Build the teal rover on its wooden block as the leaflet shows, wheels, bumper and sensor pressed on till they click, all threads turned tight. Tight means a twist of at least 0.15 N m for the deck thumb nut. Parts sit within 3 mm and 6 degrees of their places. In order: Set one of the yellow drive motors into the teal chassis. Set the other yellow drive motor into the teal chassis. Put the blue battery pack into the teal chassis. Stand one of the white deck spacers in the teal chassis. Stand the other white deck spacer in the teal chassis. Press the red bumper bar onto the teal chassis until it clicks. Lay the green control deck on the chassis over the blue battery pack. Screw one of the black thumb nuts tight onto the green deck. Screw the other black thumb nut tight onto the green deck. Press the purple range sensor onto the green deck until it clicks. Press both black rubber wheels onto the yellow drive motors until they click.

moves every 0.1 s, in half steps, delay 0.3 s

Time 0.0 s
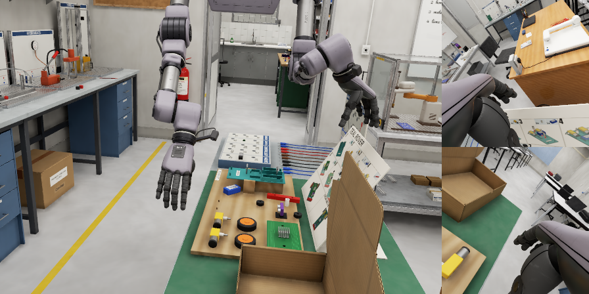C518 R479611484500600500489500401096t515488623i526605624m505606625r484606622l460602603e462510568 L599563516499600490408495461096t515512623i526395624m505394625r484394622l460398603e570534589

hold
Lm500502500
Lm500519499r501511501l501502501
Lm500544485r504542494l505524507
Lm500554462r505562467l511553495
Li500501500m500539457r503549448l512559467
Lm500516470r501520459l507536454
Lm500504488r500503481l501509467
Li500499500m500501494r500501493l499498486
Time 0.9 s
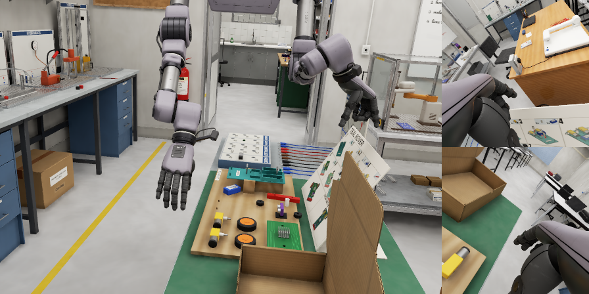C518 R479611484500600500489500401096t515488623i526605624m505606625r484606622l460602603e462510568 L599563515499600490408495461075t515512623i526395624m505448598r489451601l469442605e570534589

Lm500500496r500500495l500499494
hold
R494500499
R487502500501502502500
R476502501501504504500e494512509
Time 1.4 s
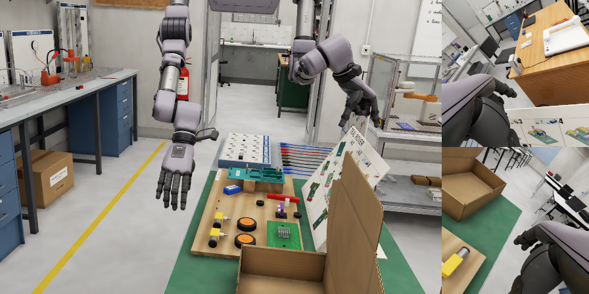C518 R479611484500600500489500401096t515488623i526605624m505606625r484606622l460602603e462510568 L599563515499600490408495461072t515512623i526395624m505456575r489460567l473462560e570534589

R468502501502504506500e492516513
R457502503503504508500
R448502504503506510500
R439500506504508512500
R433498511504508512500
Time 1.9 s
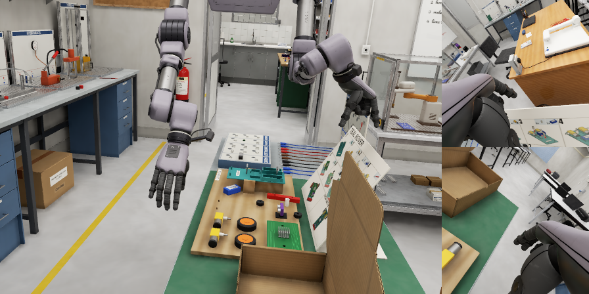C518 R473612484497600501487501401096t515488623i526605624m505606625r484606622l460602603e461512570 L599563515499600490408495461072t515512623i526395625m505456575r489460567l473463560e570534589

R422492513504510515500
R418490521503510518500
R412484523504512519500
R408478531504514519500
R405470537506516521500
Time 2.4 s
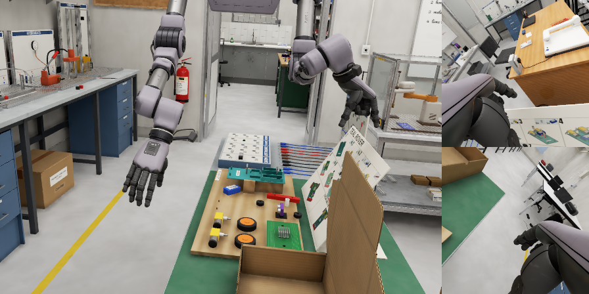C518 R453610487484599506478502403096t515488623i526605624m505606625r484606622l460602603e455521579 L599563515499600490408495461072t515512623i526395625m505456575r489460567l473463560e570534589

R407464545506516521500
R404454552505518524500
R409446561504518525500
R415438567504518525500
R423432571502520523500
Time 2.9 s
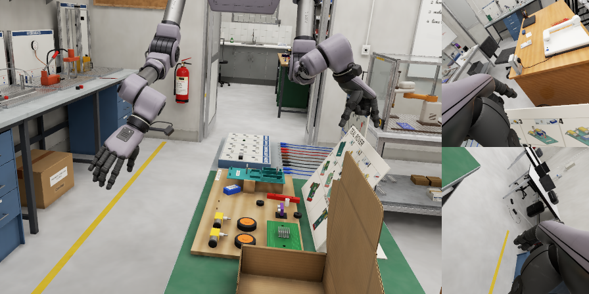C518 R427602498468594513464501407096t515488623i526605624m505606625r484606622l460602603e449530593 L599563515499600490408495461072t515512623i526395625m505456575r489460567l473463560e570534589

R428426577501520522500
R431422585497520522500
R429420586491520524500
R423414588478516527500
R423412578465506526500
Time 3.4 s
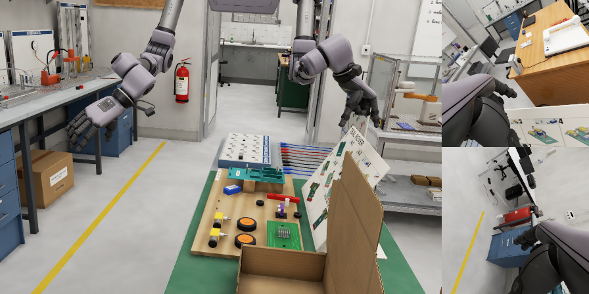C518 R407583517453586520449492414096t515488623i526605624m505606625r484606622l460602603e440535612 L599563515499600490408495461072t515512623i526395625m505456575r489460567l473463560e570534589

R433408568454494525500
R458412547452480519500
R488418531453468511500
R520428520458460501500
R546440515465456494500
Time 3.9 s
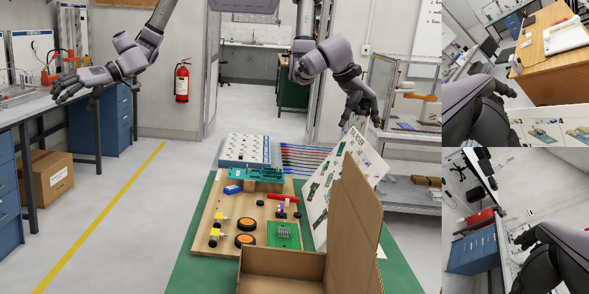C518 R389559535436577493454454424096t515488623i526605624m505606625r484606622l460602603e420530640 L599563516499600490408495461072t515512623i526395625m505456575r489460567l473463560e570534589

R566450515473454488500
R580460517480454483500
R587470519486454481500
R589478525492458479500
R582484526496464478500
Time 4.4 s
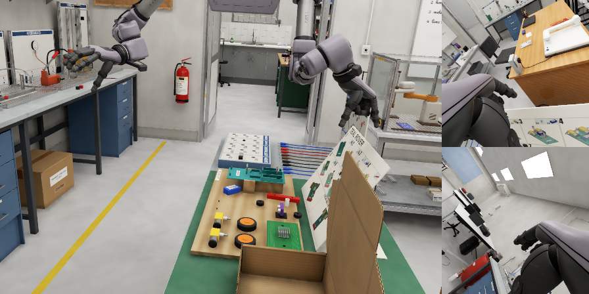C518 R403544538452572449478434428096t515488623i526605624m505606625r484606622l460602603e400510657 L599563515499600490408495461072t515512623i526395625m505456575r489460567l473463560e570534589

R575490526499468478500
R564494525501472482500
R548494521504478485500
R535496516503486488500
R519498508502492493500
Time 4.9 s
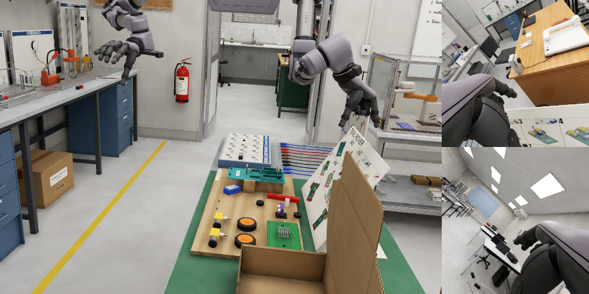C518 R423540544482575436489434426096t515488623i526605624m505606625r484606622l460602603e392498660 L599563515499600490408495461072t515512623i526395625m505456575r489460567l473463560e570534589

hold
hold
R500500500
hold
hold
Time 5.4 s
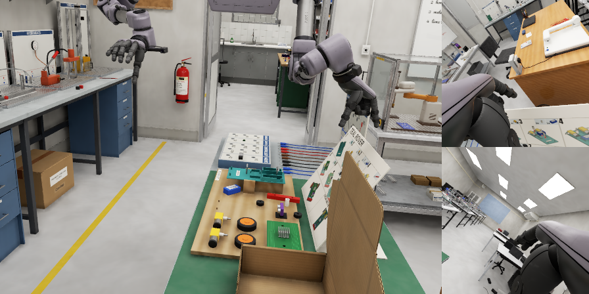C518 R430539547493577436492436424096t515488623i526605624m505606625r484606622l460602603e388492660 L599563515499600490408495461072t515512623i526395625m505456575r489460567l473463560e570534589

B502498502
B505494506
B510490511
B514486516
B517483520
B521479524
B524476528
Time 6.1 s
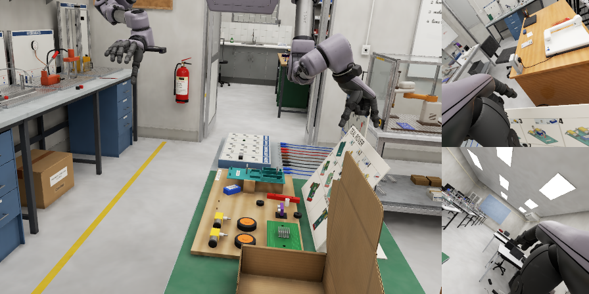C518 R429539543494577436493436423096t515488623i526605624m505606625r484606622l460602603e383492653 L599563515499600490409495459072t515512623i526395625m505456575r489460567l473463560e567534587

B529472532
B532469536
B534467539
B538463543
B541461546
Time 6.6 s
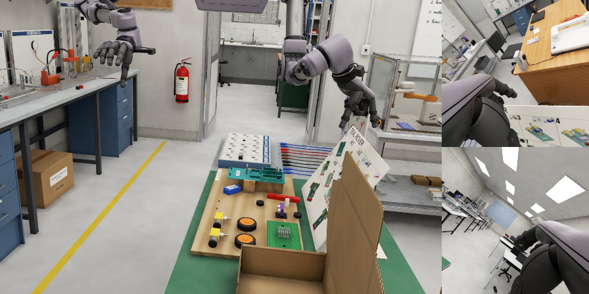C518 R425539523501577436501436423096t515488623i526605624m505606625r484606622l460602603e368492626 L597563512500599490414495450072t515512623i526395625m505456575r489460566l473463560e558534580

B544458549
B546457551
B548455554
B551452557
B552451558
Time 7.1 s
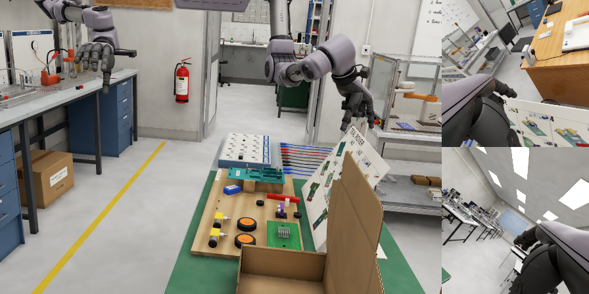C518 R424539490511577437514436424096t515488623i526605624m505606625r484606622l460602603e350492581 L595563507502599490423495436072t515512623i526395625m505456575r489460566l473463560e545534568

B554449560
B555449561
B556448562
B556448563
B557447564
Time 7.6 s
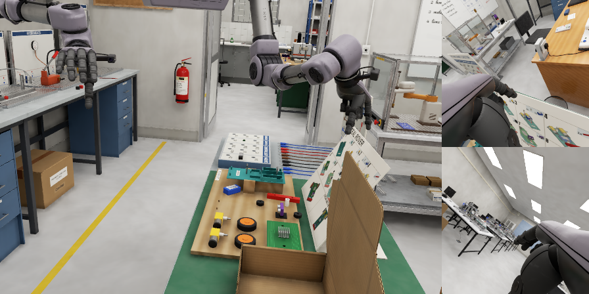C518 R429539452523577440528436428096t515488623i526605624m505606625r484606622l460602603e340492533 L594563502503599491436495423072t515512623i526395625m505456575r489460566l473463560e534534553

B557447564
B556448562
B556448562
B555449561
B554450560
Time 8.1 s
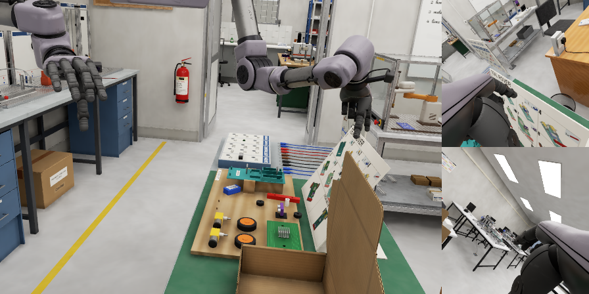C518 R444539409536577447543436437096t515488623i526605624m505606625r484606622l460602603e339492467 L594563495505599491456495411072t515512623i526395625m505456575r489460566l473463560e524534531

B552451558
B551452557
B549453555
B547455553
B543459549
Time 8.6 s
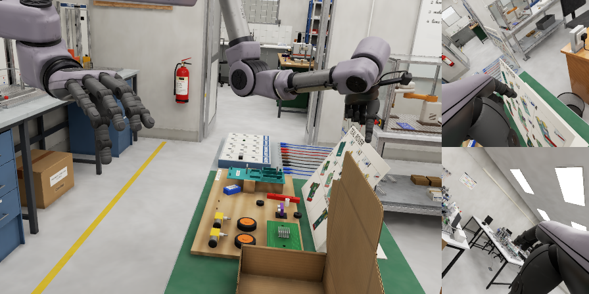C518 R468539371547577456556436447096t515488623i526605624m505606625r484606622l460602603e353492405 L595563488507599493476495403072t515512623i526395625m505456575r489460566l473463560e519534508

B540462545
B538464543
B535466540
B532469536
B529471533
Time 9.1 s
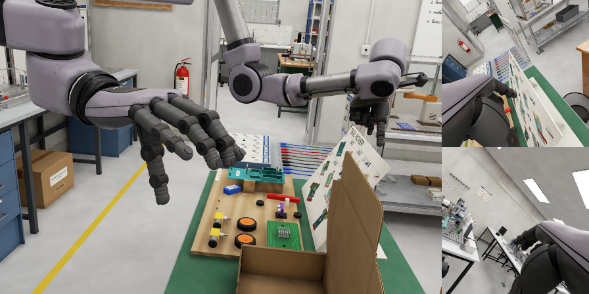C518 R497539342555577467566436460096t515488623i526605624m505606625r484606622l460602603e380492348 L598563482508599495497495400072t515512623i526395625m505456575r489460566l473463560e519534485

B525475528
B521479524
B517483520
B514486516
B510490512
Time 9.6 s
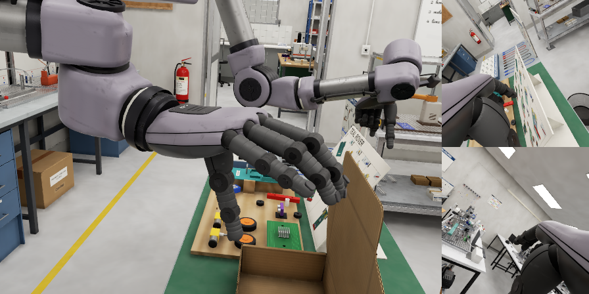C518 R517539327558577473570436468096t515488623i526605624m505606625r484606622l460602603e398492321 L600563479509600496509495401072t515512623i526395625m505456575r489460566l473463560e521534473

B506494507
hold
hold
hold
hold
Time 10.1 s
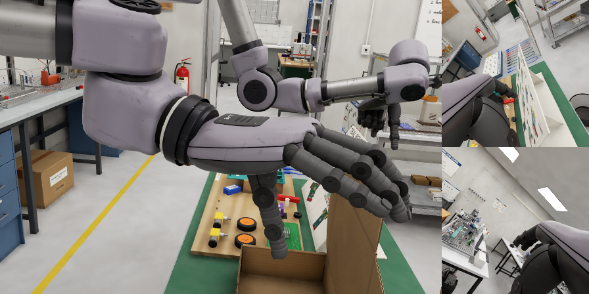C518 R525539323559577476571436471096t515488623i526605624m505606625r484606622l460602603e405492313 L601563478509600496513495401072t515512623i526395625m505456575r489460566l473463560e523534469

L498500501
L490496517504506502500t500497501i500504501
L480492533506514505500t500493501i499507501
L468492547512522509500t500490501i499509501
L459496551514528512500t500489500i499509500
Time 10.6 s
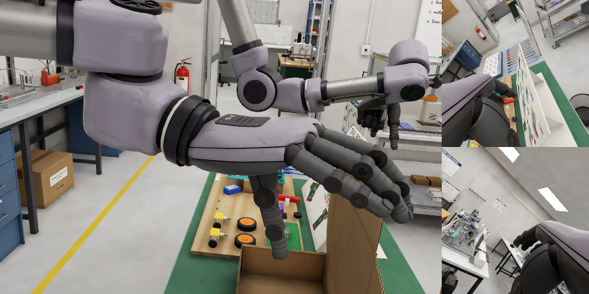C518 R525539323559577476571436471096t515488623i526605624m505606625r484606622l460602603e405492313 L600562479509600497512496401070t515512623i526396625m505456575r489460566l473463560e522535470

L450506550517530512500t500490500i499510500
L443512548517532512500t500490500i499510500
L442520539516530511500t500490500i499510500
L439524536517532512500t500489500i499510500
L440528530517530512500t500489500i499511500
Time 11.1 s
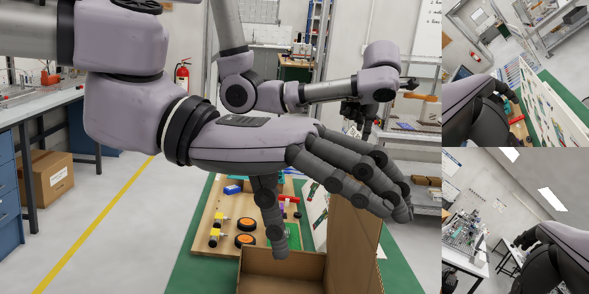C518 R525539323559577476571436471096t515488623i526605624m505606625r484606622l460602603e405492313 L589562492500600508487508401046t515495624i524413626m505456575r489460566l473463560e509539480

L438532527516530511500t499500500i500501500
L436536525516530511500t500489499i499511498m500500498r500500498l500500499
L436538521514530512500t500503500i500503500m500500499r500500499l500500499
L433542521517532512500t500499500i500503500l500500501
L433542518517532512500t500499500m500500501r500500501l500500501
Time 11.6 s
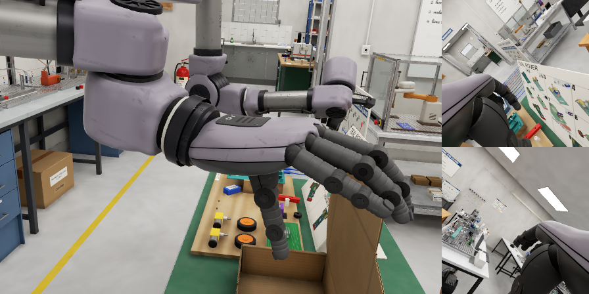C518 R525539323559577476571436471096t515488623i526605624m505606625r484606622l460602603e405492313 L572570500494597524459519411028t515484624i523425626m505456574r489460566l473463559e487540487

L431546515516532511500t501486498i499513497m500500499r500500499l500500499
L430550513516532511500t502472493i498526491m500500497r500500497l500500497
L427554510514530512500t500501501i500497501m500500501r500500501l500499500
L426556508514530512500r500500502l500500501
L426556505516532511500m500500502
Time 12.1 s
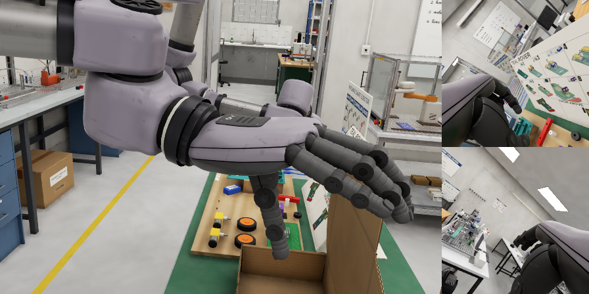C518 R525539323559577476571436471096t515488623i526605624m505606625r484606622l460602603e405492313 L555581505493591540433525430005t516469622i522442622m505456572r489460564l473463558e463535490

L425560504516532511500
L424564499516532511500
L422566496514532512500
L421570495514530512500
L420574493516530511500
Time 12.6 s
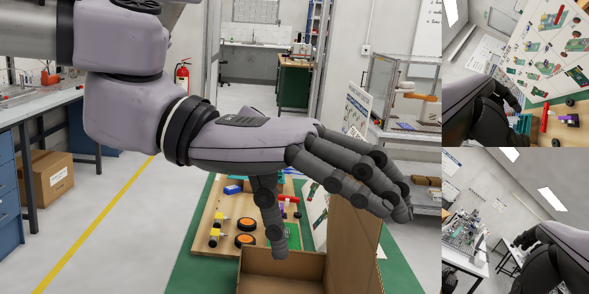C518 R525539323559577476571436471096t515488623i526605624m505606625r484606622l460602603e405492313 L537594507496584553416525453021t515479625i523429626m505456574r489460566l473462559e448528492

L423574488514530512500
L424578482513530510500
L428578477512526509500
L432576473510522510500
L446562475508518507500
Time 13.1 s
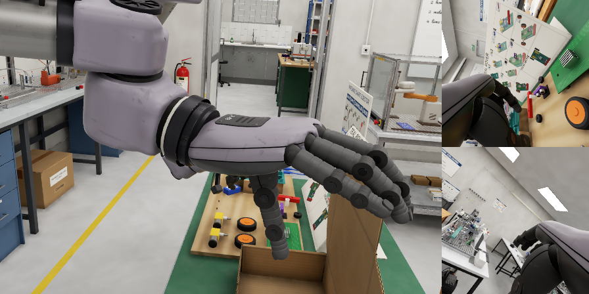C518 R525539323559577476571436471096t515488623i526605624m505606625r484606622l460602603e405492313 L515614505505575566403520484022t515479625i523429626m505456574r489460566l473462559e440523492

L464546482505514506500
L480526490
hold
hold
L500500503500500500500
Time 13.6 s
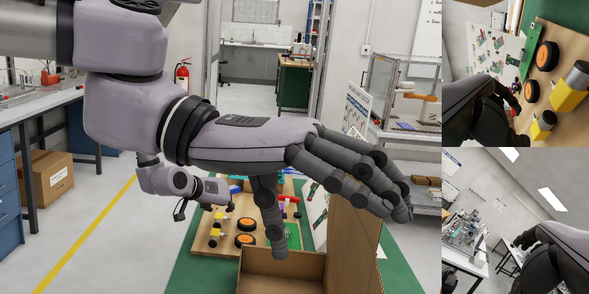C518 R525539323559577476571436471096t515488623i526605624m505606625r484606622l460602603e405492313 L503629499511571570401515500022t515479625i523429626m505456574r489460566l473462559e444526489

hold
hold
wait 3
L503514508
L505526514500502500500
L508532517
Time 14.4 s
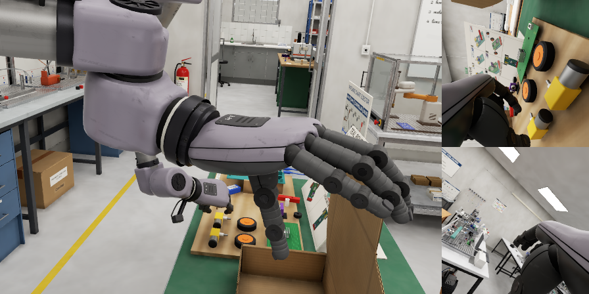C518 R525539323559577476571436471096t515488623i526605624m505606625r484606622l460602603e405492313 L503629499510571570401515500022t515479625i523429626m505456574r489460566l473462559e444526489

L504532515
L501530512
L502522509
hold
hold
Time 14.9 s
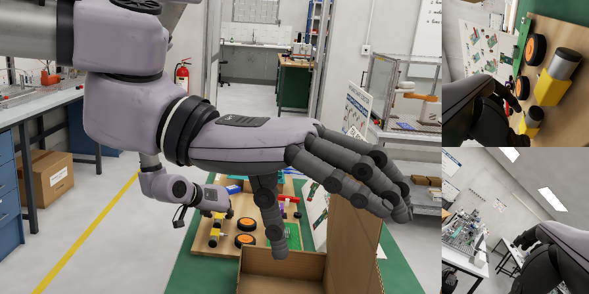C518 R525539323559577476571436471096t515488623i526605624m505606625r484606622l460602603e405492313 L504636503511571570401515501022t515479625i523429626m505456574r489460566l473462559e452530490

hold
Lt500495500i500503500
Lt500492500i499506500
Lt500492500i500506500
Lt500493500i499507500
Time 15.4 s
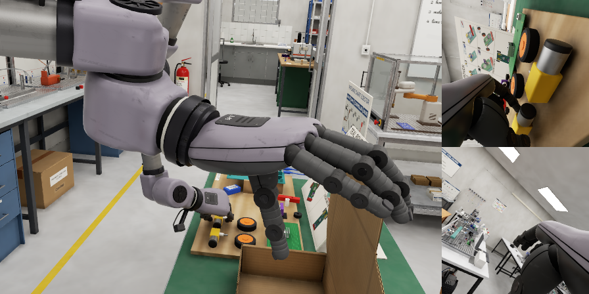C518 R525539323559577476571436471096t515488623i526605624m505606625r484606622l460602603e405492313 L504638504511571570401515501020t515478625i523429626m505456574r489460566l473462559e453531490

Lt500494500i499507500
Lt500498499i500503499
Lt501492497i500507497m500500499r500500499l500500499
Lt501487495i499512495m500500497r500500497l500500497
Lt502484495i499515495
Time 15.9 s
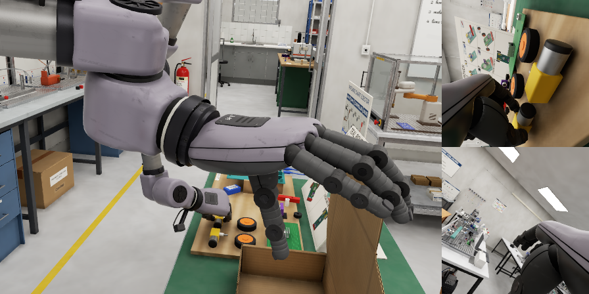C518 R525539323559577476571436471096t515488623i526605624m505606625r484606622l460602603e405492313 L504638504511571570401515501010t515471625i522436627m505456574r489460566l473462559e453531490

Lm500500497r500500497l500500498
Lm500500497r500500497l500500498
Lm500500497r500500497l500500498
Lm500500497r500500497l500500498
L500498500
L498480494m500500497r500499497l500499498
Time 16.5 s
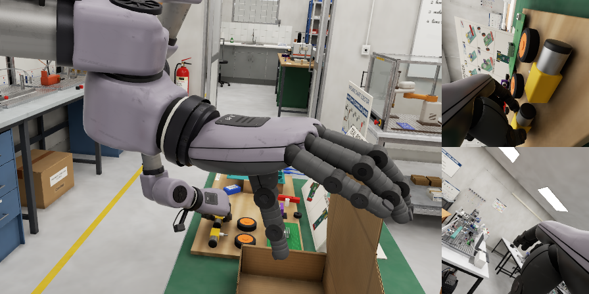C518 R525539323559577476571436471096t515488623i526605624m505606625r484606622l460602603e405492313 L504638504511571570401515501008t514470624i522437626m505456569r489460561l473462555e453531490

L498462487503500500500
L498458487510502507500t504486496m500500497r500499498l500499498
L504466495518506514500
L507476502526508521500m500499498r500499499l500499499
L506484505530508523500
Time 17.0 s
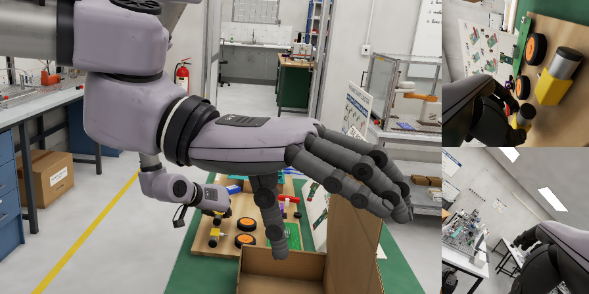C518 R525539323559577476571436471096t515488623i526605624m505606625r484606622l460602603e405492313 L503633502511570571401514501008t514470624i522437626m505456565r488459557l473462553e449529490

L509488506531508524500
L509492508529506526500
L509494508529506526500
L508496507529508528500
L506496508527508530500
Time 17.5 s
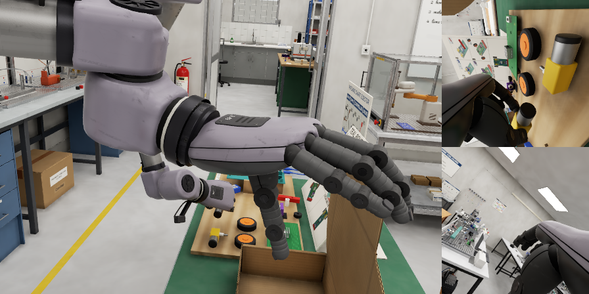C518 R525539323559577476571436471096t515488623i526605624m505606625r484606622l460602603e405492313 L505627504503551586401490509009t515470624i522437626m505455563r488458556l472461551e447528487

L507496510524506529500
L507496510526506531500
L507498510526508531500
L507498510523508530500
L506498511521506532500
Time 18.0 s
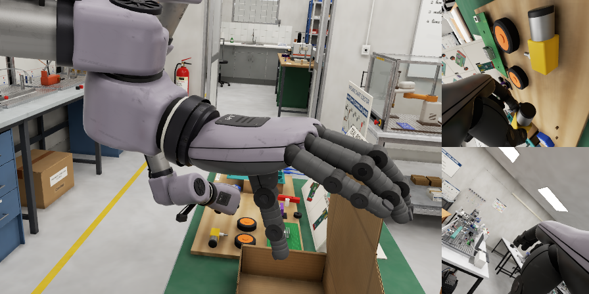C518 R525539323559577476571436471096t515488623i526605624m505606625r484606622l460602603e405492313 L507625507499528596408463510009t515470624i522437626m505455563r488458556l472461551e451531484

L507500510521506532500
L506500508520506533500
L507498510518506534500
L506498511518506534500
L506500511518508534500
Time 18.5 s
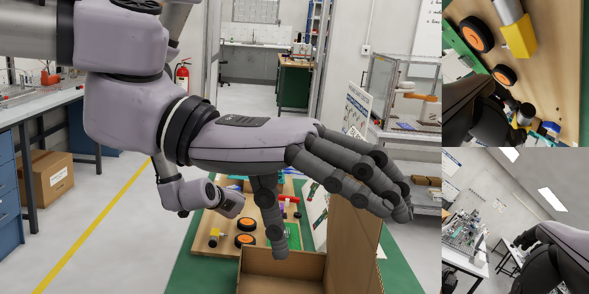C518 R525539323559577476571436471096t515488623i526605624m505606625r484606622l460602603e405492313 L508624509500508600423436505009t515470624i522437626m505455563r488458556l472461551e457533482

L504500509516508535500
L504500509515506536500
L506500511515506536500
L506500511513508538500
L506500511510508537500
